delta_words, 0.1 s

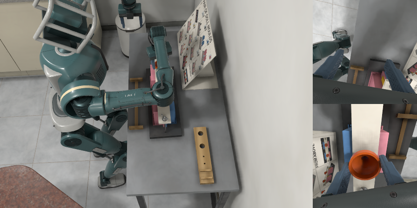R -43 1188 1007, 0 100 -1, -95 0 -32, 55. L -183 1136 1238, 0 100 0, 100 0 1, 80. Base. Camera 1378, -4 84 55, 100 5 0

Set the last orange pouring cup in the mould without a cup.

R down 1 tipaway 0 open 25 L right 0
